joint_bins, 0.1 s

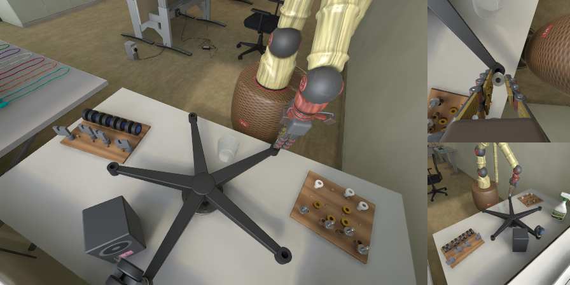R joints -37 3 30 107 1 54 90, 354 249 167, -20 -12 -97, -78 -58 23, 25. Torso joints 184. Base. Camera 851 361 679, -48 -41 -78, -70 71 6

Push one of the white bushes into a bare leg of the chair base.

129 128 129 128 128 127 128 0 128 128 128 128
